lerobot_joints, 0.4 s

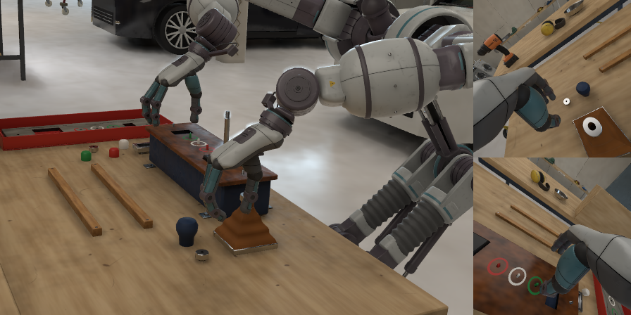R joints 145 25 -112 110 -115 63 -95, 736 72 157, 1 1 -100, 98 19 1, 91, tips 22 4 153, 30 112 154, 6 117 154. L joints -7 104 29 101 75 -47 40, 733 576 115, -1 0 -100, -98 -19 1, 40, tips 21 -28 153, 30 -88 155, 5 -88 154. Torso joints 347. Base. Camera 1106 1714 606, -30 -90 -31, -95 30 6
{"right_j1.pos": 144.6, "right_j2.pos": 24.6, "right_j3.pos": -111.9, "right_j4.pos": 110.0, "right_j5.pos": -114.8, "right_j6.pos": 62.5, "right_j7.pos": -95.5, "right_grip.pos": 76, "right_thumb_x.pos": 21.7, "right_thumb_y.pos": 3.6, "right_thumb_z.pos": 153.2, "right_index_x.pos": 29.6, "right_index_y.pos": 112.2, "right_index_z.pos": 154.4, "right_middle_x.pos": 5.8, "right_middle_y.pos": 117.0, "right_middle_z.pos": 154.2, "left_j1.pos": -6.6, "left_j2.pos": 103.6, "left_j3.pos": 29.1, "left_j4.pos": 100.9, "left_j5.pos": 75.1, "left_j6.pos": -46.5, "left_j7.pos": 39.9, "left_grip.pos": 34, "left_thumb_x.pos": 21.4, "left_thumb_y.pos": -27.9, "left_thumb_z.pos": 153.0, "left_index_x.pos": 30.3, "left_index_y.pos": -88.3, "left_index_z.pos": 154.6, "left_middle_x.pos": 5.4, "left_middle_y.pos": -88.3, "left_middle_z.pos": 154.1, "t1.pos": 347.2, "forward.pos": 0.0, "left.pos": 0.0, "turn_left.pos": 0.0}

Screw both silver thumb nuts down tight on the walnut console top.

{"right_j1.pos": 143.5, "right_j2.pos": 32.2, "right_j3.pos": -114.1, "right_j4.pos": 104.4, "right_j5.pos": -113.2, "right_j6.pos": 56.5, "right_j7.pos": -108.0, "right_grip.pos": 49, "right_thumb_x.pos": 21.7, "right_thumb_y.pos": 20.7, "right_thumb_z.pos": 153.2, "right_index_x.pos": 29.6, "right_index_y.pos": 95.5, "right_index_z.pos": 154.4, "right_middle_x.pos": 5.8, "right_middle_y.pos": 99.4, "right_middle_z.pos": 154.2, "left_j1.pos": -14.6, "left_j2.pos": 110.2, "left_j3.pos": 29.2, "left_j4.pos": 96.6, "left_j5.pos": 74.7, "left_j6.pos": -38.4, "left_j7.pos": 44.9, "left_grip.pos": 34, "left_thumb_x.pos": 21.5, "left_thumb_y.pos": -27.5, "left_thumb_z.pos": 153.0, "left_index_x.pos": 30.3, "left_index_y.pos": -88.4, "left_index_z.pos": 154.6, "left_middle_x.pos": 5.4, "left_middle_y.pos": -88.4, "left_middle_z.pos": 154.0, "t1.pos": 348.8, "forward.pos": -0.1, "left.pos": 0.1, "turn_left.pos": 0.0}
